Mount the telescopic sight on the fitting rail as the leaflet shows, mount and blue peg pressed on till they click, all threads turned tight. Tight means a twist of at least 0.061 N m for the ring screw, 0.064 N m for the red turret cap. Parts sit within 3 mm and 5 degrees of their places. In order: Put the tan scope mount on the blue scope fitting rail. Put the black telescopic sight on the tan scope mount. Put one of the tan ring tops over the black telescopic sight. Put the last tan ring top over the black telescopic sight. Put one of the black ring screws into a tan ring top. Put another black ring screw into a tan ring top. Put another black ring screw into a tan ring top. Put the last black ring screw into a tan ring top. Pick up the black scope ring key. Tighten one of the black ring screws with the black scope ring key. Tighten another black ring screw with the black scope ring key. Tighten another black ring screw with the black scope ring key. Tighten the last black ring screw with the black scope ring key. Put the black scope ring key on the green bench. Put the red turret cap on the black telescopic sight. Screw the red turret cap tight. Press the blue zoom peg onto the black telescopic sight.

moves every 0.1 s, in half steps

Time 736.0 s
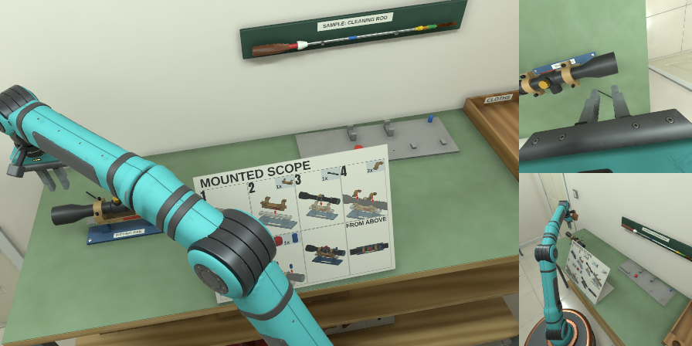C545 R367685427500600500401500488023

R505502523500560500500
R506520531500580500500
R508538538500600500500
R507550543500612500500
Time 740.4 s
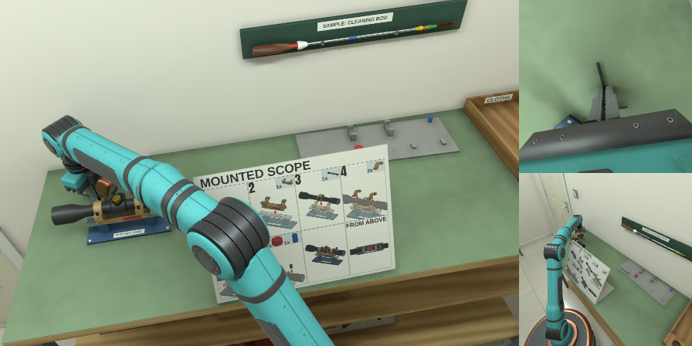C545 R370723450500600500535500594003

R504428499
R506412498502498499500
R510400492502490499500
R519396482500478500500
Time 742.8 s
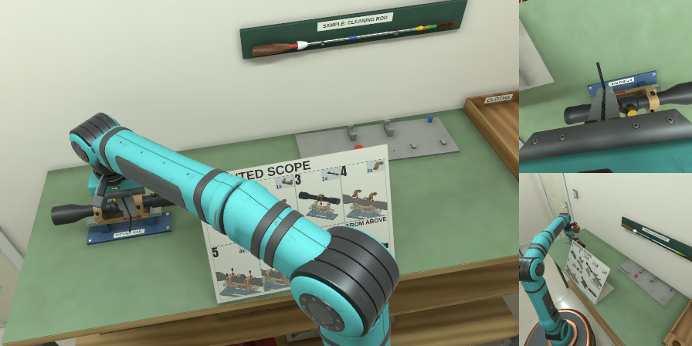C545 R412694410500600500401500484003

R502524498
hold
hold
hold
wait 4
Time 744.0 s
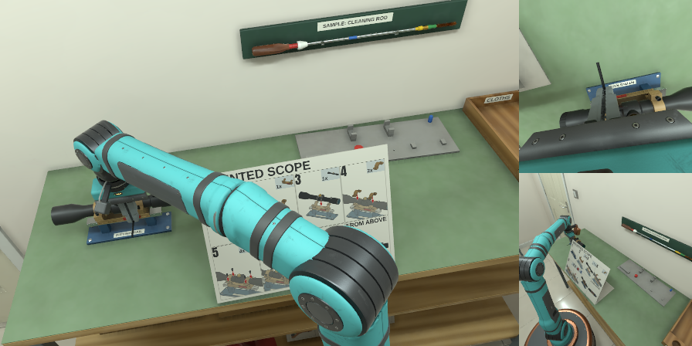C545 R412699411500600500401500484004

R502524500
R502526502
R501526504
R503526509500500500508
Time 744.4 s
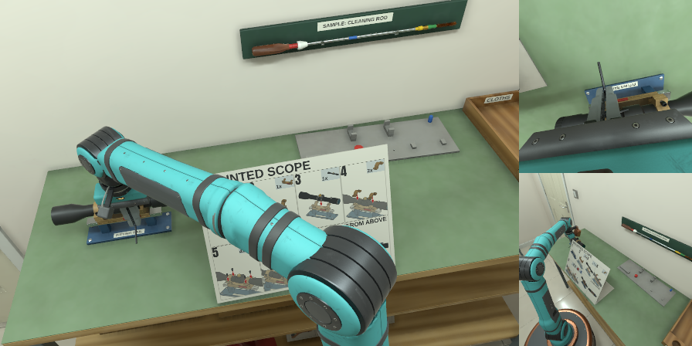C545 R412703411500600500401500483004

R502522512
R500520514
R499514516
R500510514
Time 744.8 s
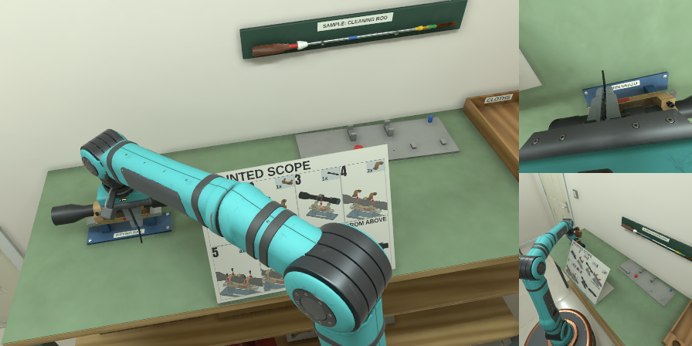C545 R412707414500600500401500483004

hold
hold
hold
R502498500
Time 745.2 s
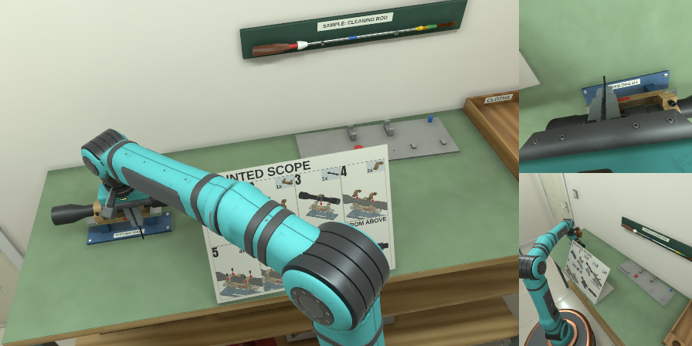C545 R412707414500600500401500483004

hold
hold
R502492498500502500505
R503484496
R503462492
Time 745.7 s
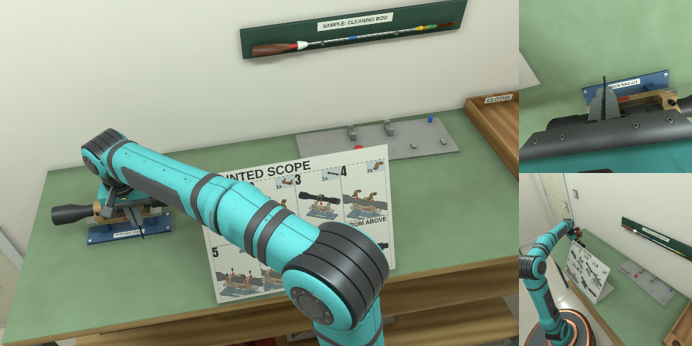C545 R412707414500600500401500484003

R504440490
R504414490502498500505
R503396492502496500500
R503392496502486500500
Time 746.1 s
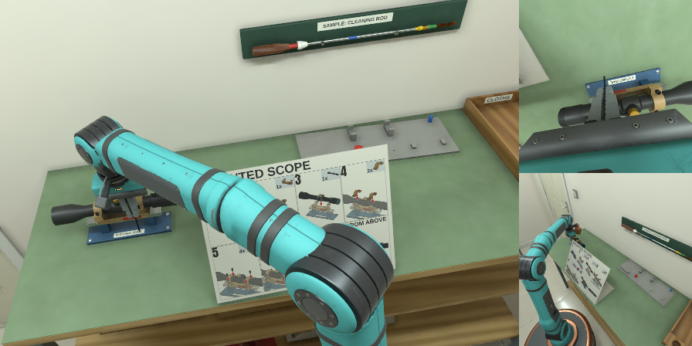C545 R412698414500600500401500484003

R504404501504476501500
R505428507508458503500
R508452510511440505500
R508474515514426508500
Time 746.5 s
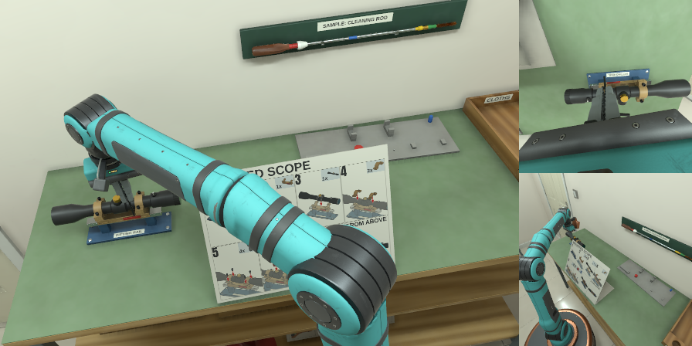C545 R412683414498600503406500465003

R507488515515416510500
R506496514514412512500
R506498513513410513500
R507496514511410515500
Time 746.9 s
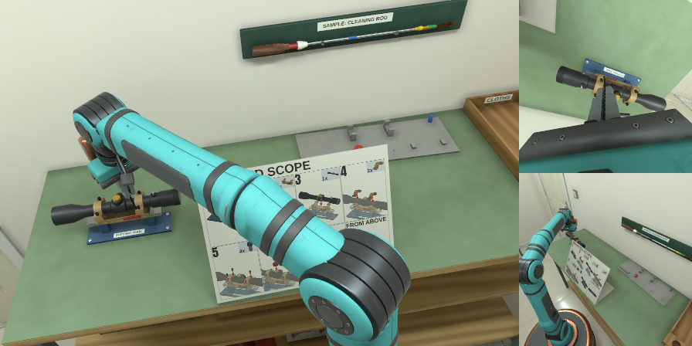C545 R413682417490599508432499426003

R507498513511410517500
R504498512508410519500
R505496509506410520500
R505496509505416518500
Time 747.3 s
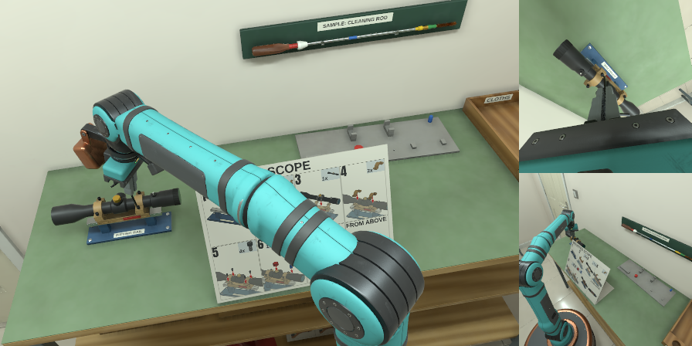C545 R413682419477597505476499403003

R506496507502426516500
R504496503500444512500
R504498502498460508500
R502496500500476506500
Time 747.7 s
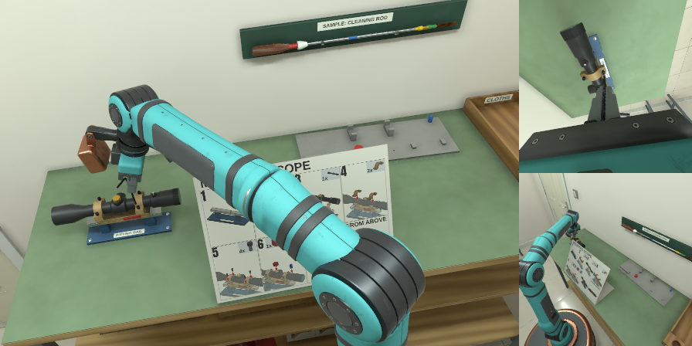C545 R414682420470595496510499401003

hold
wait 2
R502498498
hold
hold
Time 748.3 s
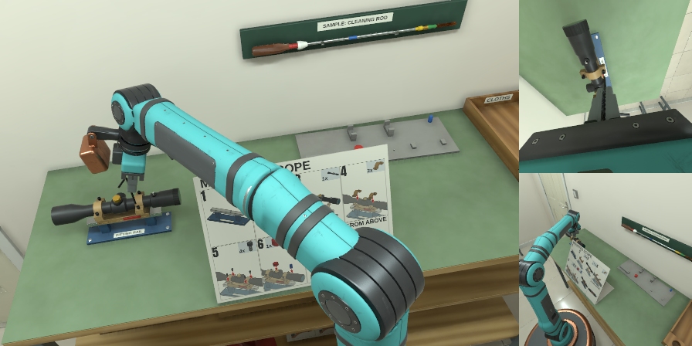C545 R414682420469595494516499401003

hold
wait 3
R502498498500494498500
R502498498500486498500
R502500498501476496500
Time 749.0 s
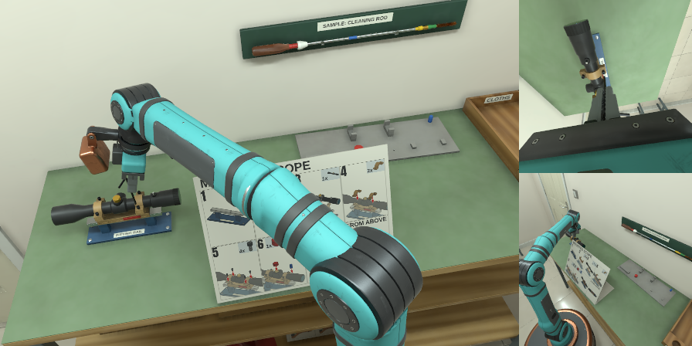C545 R414682420470595493520499402003

R502500498501466496500
R502500498501460496500
R502500499501456496500
R503500499501456496500
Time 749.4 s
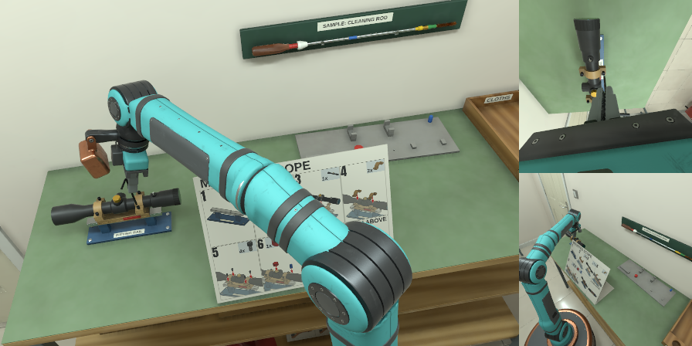C545 R414683420474596488540499408003

R503500499501458496500
R503504499502464496500
R503506499502472496500
R503510499
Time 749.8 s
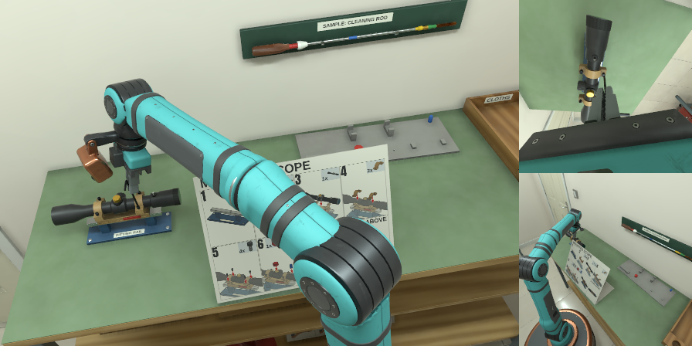C545 R414684420479596484557499418003

R501510498
R501510498
R501506498
hold
R501506498
hold
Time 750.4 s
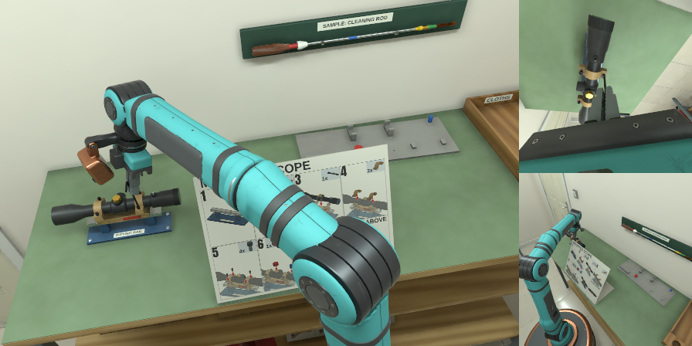C545 R414685420479597484559499419003

hold
R501502498
R501498498
R501496498
R501494498502500501500
R501498498
